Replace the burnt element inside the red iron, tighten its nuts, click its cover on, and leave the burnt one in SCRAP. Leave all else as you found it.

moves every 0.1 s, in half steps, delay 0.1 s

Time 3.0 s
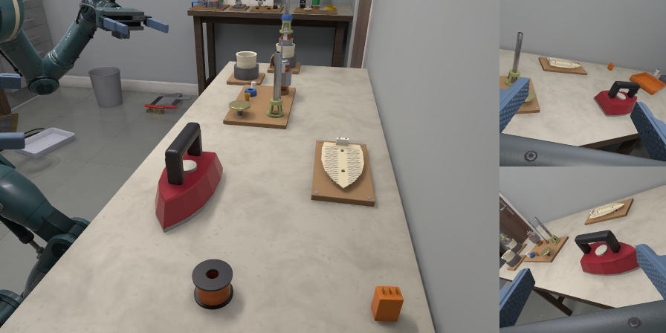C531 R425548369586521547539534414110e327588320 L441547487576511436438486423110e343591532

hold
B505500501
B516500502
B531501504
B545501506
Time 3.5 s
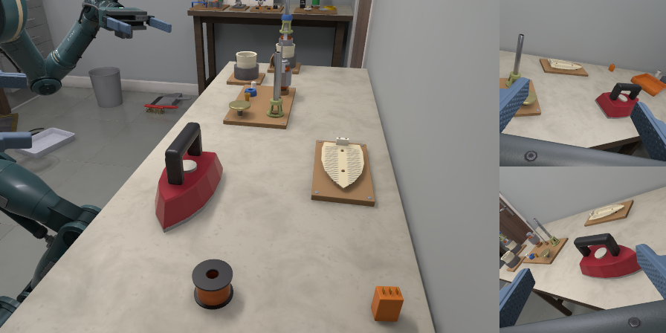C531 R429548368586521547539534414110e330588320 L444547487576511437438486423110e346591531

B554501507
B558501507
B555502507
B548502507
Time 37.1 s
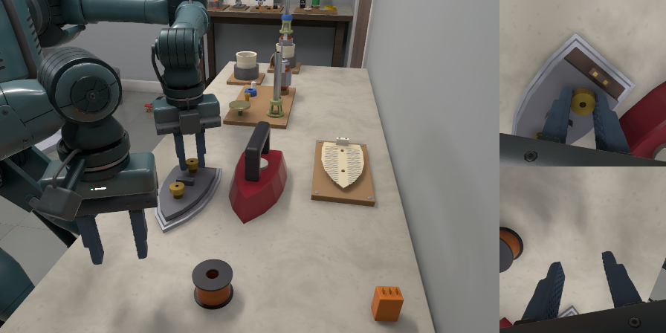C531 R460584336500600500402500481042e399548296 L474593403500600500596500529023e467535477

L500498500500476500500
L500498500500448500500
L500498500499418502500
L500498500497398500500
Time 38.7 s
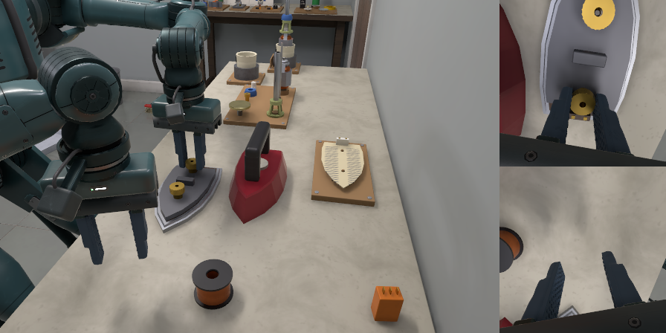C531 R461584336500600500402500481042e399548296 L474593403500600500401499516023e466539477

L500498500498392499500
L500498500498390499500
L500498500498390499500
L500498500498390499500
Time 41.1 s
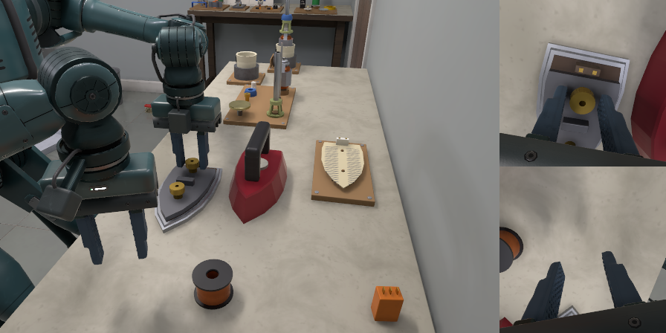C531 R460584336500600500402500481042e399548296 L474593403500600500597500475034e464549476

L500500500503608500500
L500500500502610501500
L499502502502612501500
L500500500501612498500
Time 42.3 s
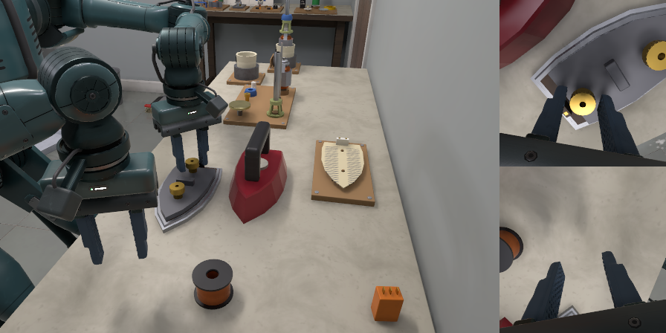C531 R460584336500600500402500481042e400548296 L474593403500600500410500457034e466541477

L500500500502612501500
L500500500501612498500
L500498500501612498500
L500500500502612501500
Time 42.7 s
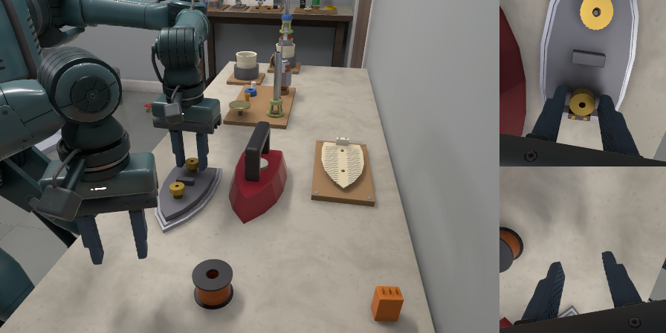C531 R460584336500600500402500481042e400548296 L474593403500600500407500537034e466539477

L500500500502612501500
L500500500502612501500
L500500500502612501500
L500500500501612498500
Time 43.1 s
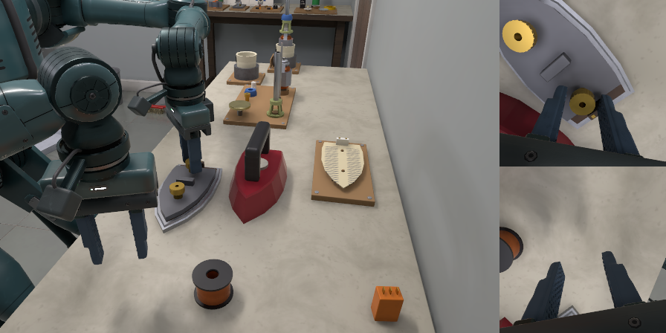C531 R460584336500600500402500481042e400548296 L474593403500600500465500594034e466538477

L500500500501612498500
L502500501502612501500
L500500500502612501500
L500500500503612500500
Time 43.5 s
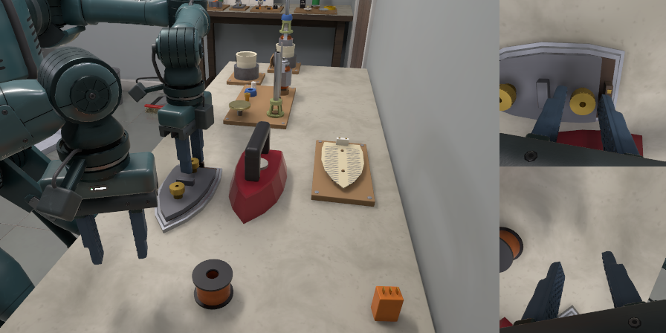C531 R460584336500600500402500481042e399548296 L475593403500600500545500589034e467536477

L500500500503612500500
L500500500502604501500
L500500500500566500500
L500500500500524500500
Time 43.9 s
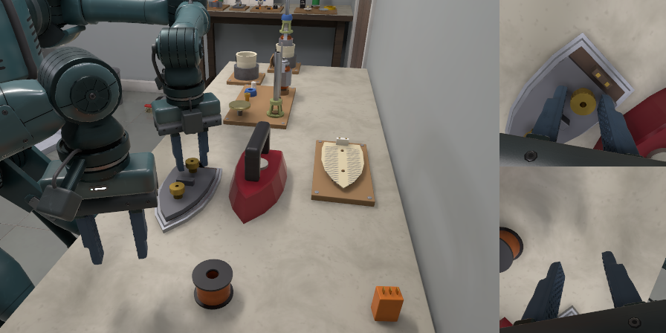C531 R460584336500600500402500481042e399548296 L474593403500600500595500533034e467535477

hold
hold
L500500500500500500466
hold
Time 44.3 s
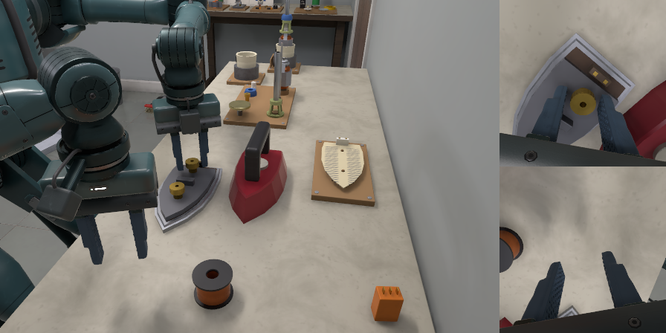C531 R460584336500600500402500481042e399548296 L474593403500600500596500528034e467535477

hold
hold
L500500500500496500500
L500500500500482500500
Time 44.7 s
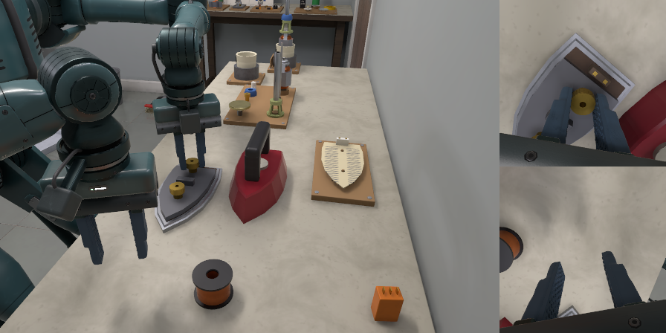C531 R460584336500600500402500481042e400548296 L474593403500600500596500528023e467535477

L500498500500464500500
L500498500498434499500
L500498500498406499500
L500498500498394499500
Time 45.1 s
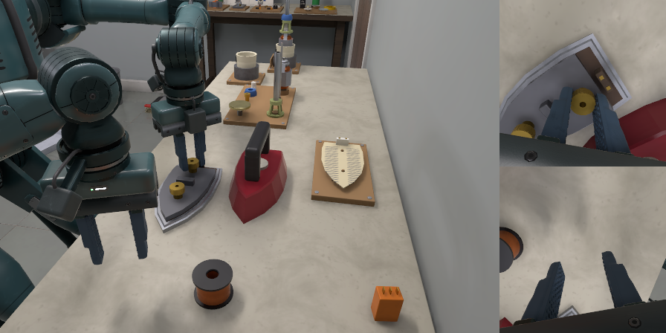C531 R461584336500600500402500481042e400548296 L474593403500600500579500561023e467535477

L500498500498392499500
L500498500498390499500
L500498500497390500500
L500498500497390500500
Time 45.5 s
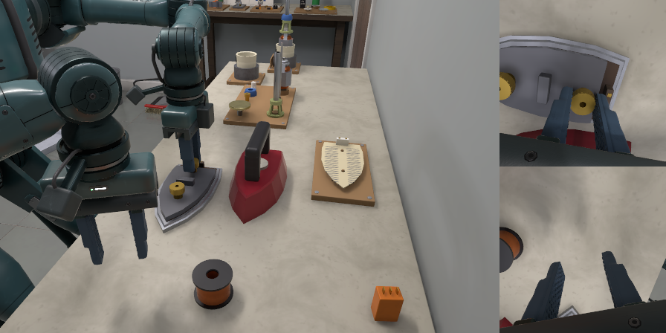C531 R460584336500600500402500481042e399548296 L474593403500600501511499599023e467536477

L500498500498390499500
L500498500498392499500
L500498500497392498500
L500498500497390498500
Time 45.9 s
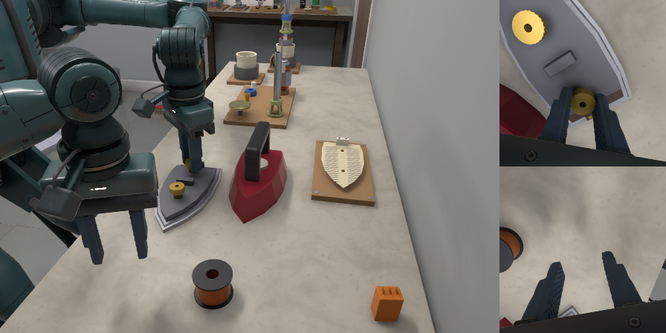C531 R461584336500600500402500481042e400548296 L474593403499600501436499577023e466538477

L500498500497390498500
L500498500498390499500
L500498500497390500500
L500498500497390498500
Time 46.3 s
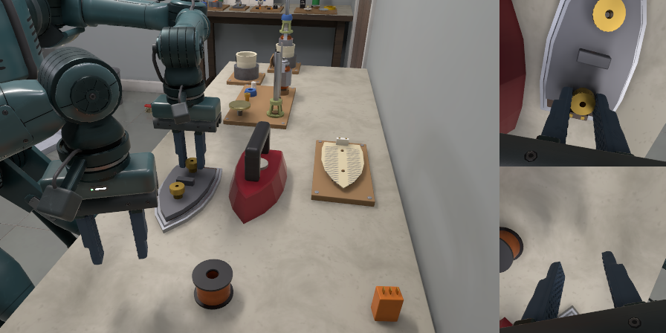C531 R461584336500600500402500481042e400548296 L474593403499600501400499506023e466539477

L500498500497392498500
L500500500498392499500
L500500500498390499500
L500500500498390499500
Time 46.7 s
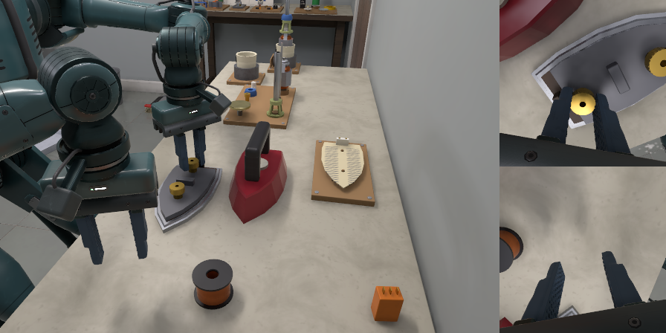C531 R460584336500600500402500481042e400548296 L474593403500600500427500432023e466541477

L500500500498390499500
L500500500497390500500
L500500500497390500500
L500500500497392500500
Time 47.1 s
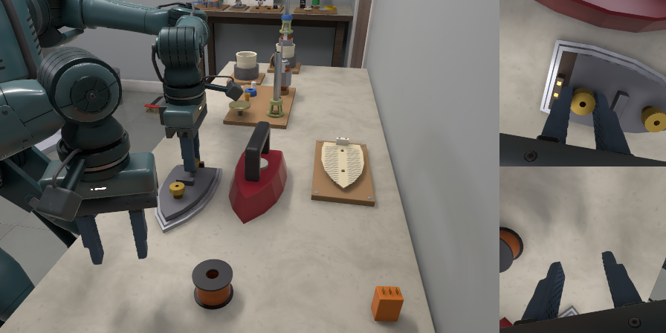C531 R460584336500600500402500481042e399548296 L474593403500600500499500400023e466543477

L500500500497392500500
L500500500498390499500
L500498500498390499500
L500498500497390498500
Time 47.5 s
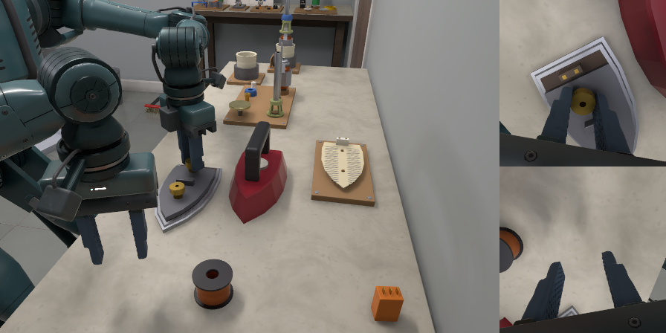C531 R460584336500600500402500481042e399548296 L474593403500600501572501430023e465546476

L500498500497398498500
L500500500498436499500
L500500500498476499500
hold
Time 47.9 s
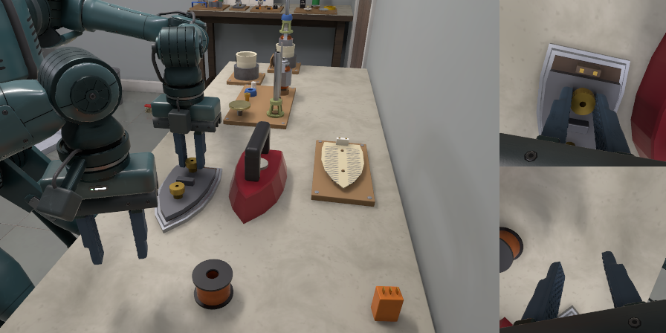C531 R460584336500600500402500481042e400548296 L474593403500600501598500481023e465548476

hold
L500500500498500499511
hold
hold
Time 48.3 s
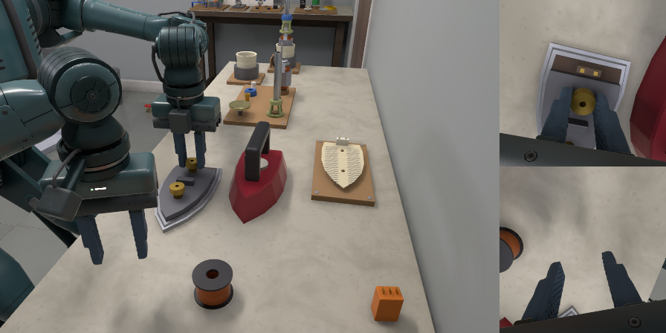C531 R460584336500600500402500481042e400548296 L474593403500600500598500482028e465548476

hold
L501500498500508500500
L500500500500546500500
L500500500503588500500
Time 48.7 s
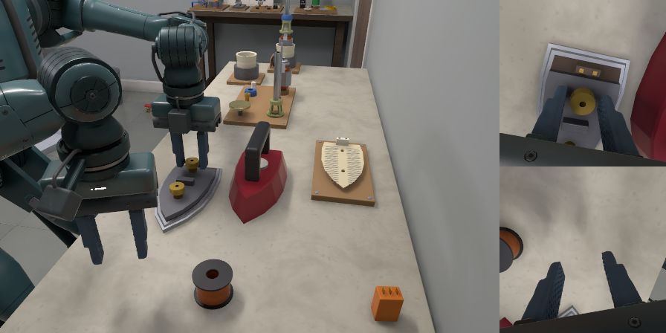C531 R460584336500600500402500481042e399548296 L474593403500600500597500476034e465548476

L500500500503608500500
L500500500502612501500
L500500500502612501500
L500500500503612500500
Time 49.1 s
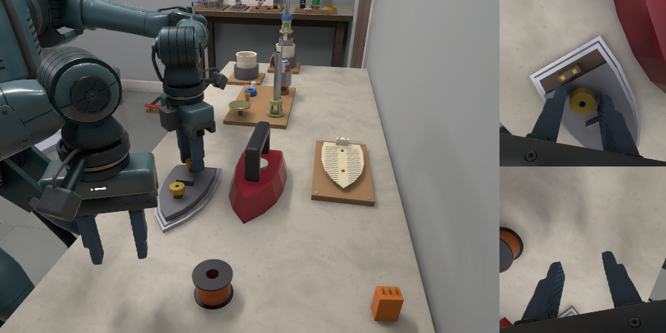C531 R460584336500600500402500481042e399548296 L474593403500600500552500414034e465545477

L500500500501614498500
L500500500500614500500
L500500500502612501500
L500500500502612501500
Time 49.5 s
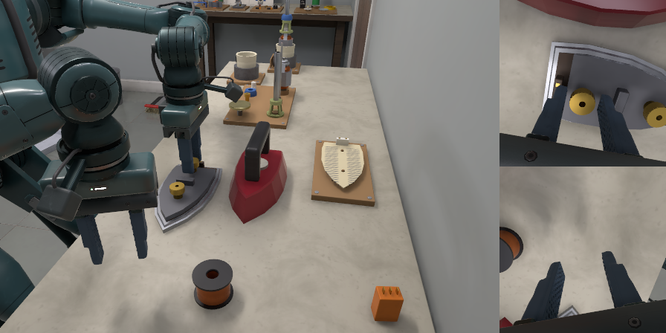C531 R460584336500600500402500481042e400548296 L474593403500600500471500404034e466543477

L500500500501612498500
L500500500501612498500
L500500500502612501500
L500500500502612501500
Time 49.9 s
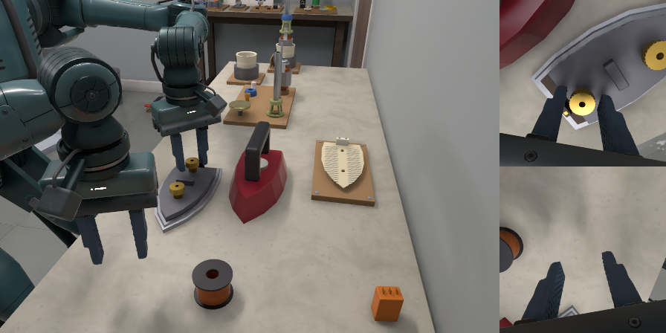C531 R460584336500600500402500481042e400548296 L474593403500600500410500457034e466541477

L500498500503612500500
L500498500503612500500
L500500500502612501500
L500502500502612501500
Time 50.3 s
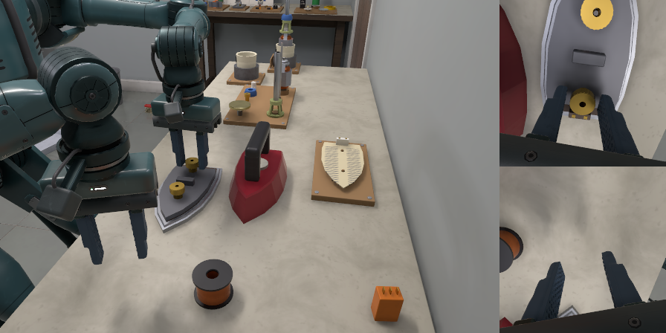C531 R460584336500600500402500481042e400548296 L474592403500600500407500537034e466538477

L500500500502612501500
L500500500500612500500
L500500500500612500500
L499500502503612500500
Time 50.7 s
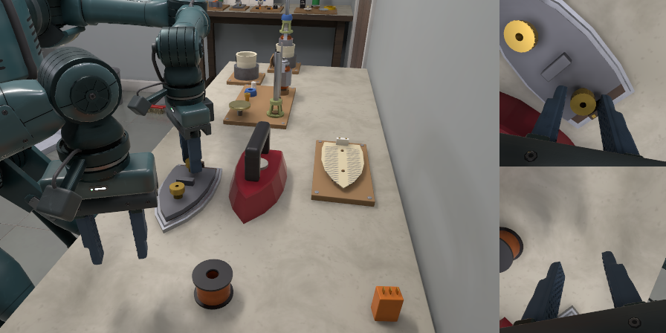C531 R460584336500600500402500481042e399548296 L474592403500600500465500594034e467537477

L500500500503612500500
L500500500502612501500
L502500501502612501500
L502500501502612501500
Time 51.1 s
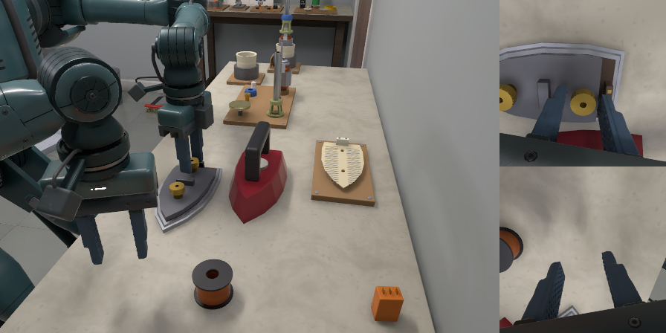C531 R460584336500600500402500481042e399548296 L474592403500600500545500589034e467536477

L500500500501612498500
L500500500501606498500
L500500500500566500500
L500500500500524500500
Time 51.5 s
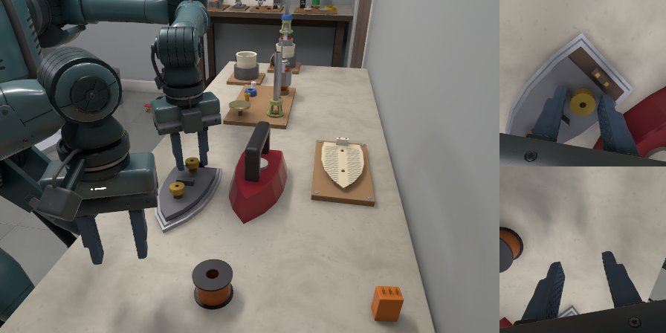C531 R460584336500600500402500481042e400548296 L474592403500600500595500532034e467535477

L500500500500504500500
hold
hold
L500500500500500500466
hold
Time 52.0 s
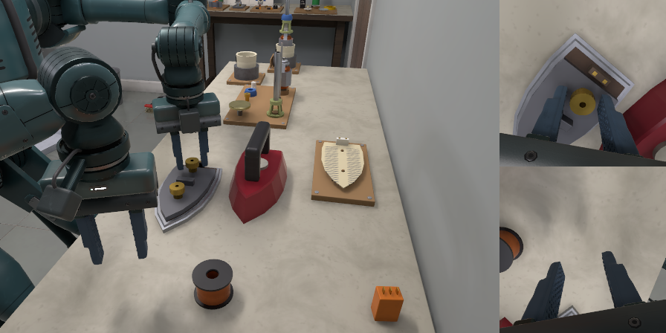C531 R460584336500600500402500481042e399548296 L474592403500600500596500528034e467535478

hold
hold
L500500500500496500500
L500498500500484500500
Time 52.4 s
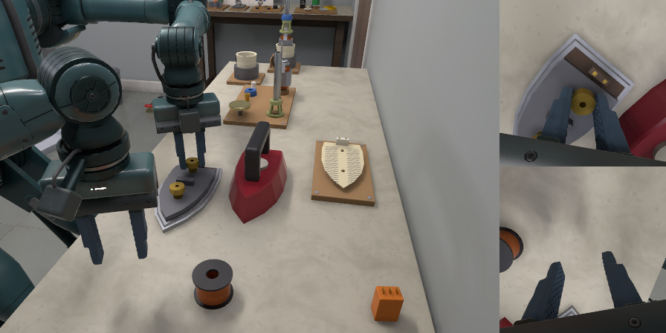C531 R460584336500600500402500481042e400548296 L474592403500600500596500528023e467535478

L500496500500464500500
L500494500500434500500
L500494500500408500500
L500494500498396499500
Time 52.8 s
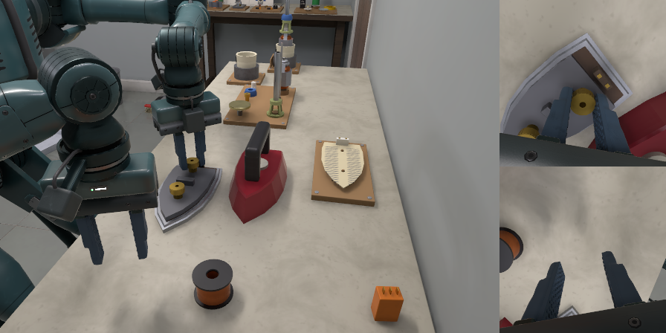C531 R461584336500600500402500481042e399548296 L474592403500600500585500553023e467535477

L500494500498394499500
L500494500497394500500
L500496500497394500500
L500496500498394499500
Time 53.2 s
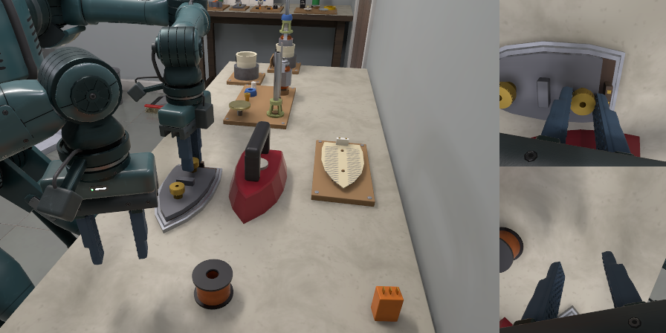C531 R461584336500600500402500481042e400548296 L474592403500600500524500597023e467536477

L500496500498394499500
L500496500498394499500
L500496500498394499500
L500496500498392499500
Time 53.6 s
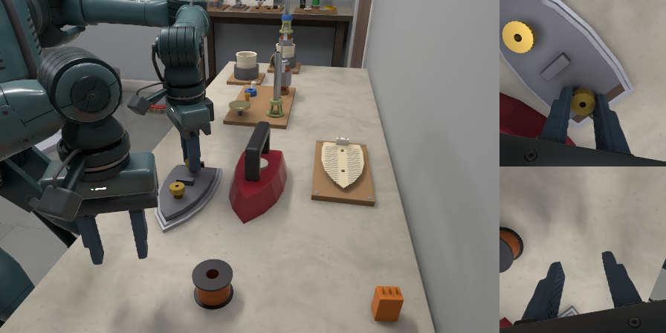C531 R461584336500600500402500481042e400548296 L474592403500600501448499585023e467537477

L500496500498392499500
L500496500497394498500
L500496500497394498500
L500496500498394499500
